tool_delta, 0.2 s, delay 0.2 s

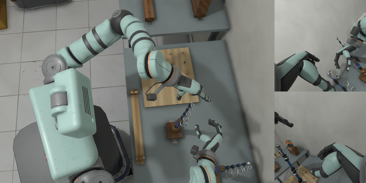R 233 895 201, -28 50 82, 95 1 32, 38, tips 13 14 104, 18 64 105, 4 65 105. L 177 788 262, 30 94 -16, -93 33 17, 57, tips 13 8 104, 12 -87 104, 5 -37 62. Base. Camera 1305, 0 94 34, 100 0 0

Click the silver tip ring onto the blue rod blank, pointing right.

R500500500500500500501t500500500i500500500m500500500 L498500503496508500493t500493500i500509501m500500500 B500500500
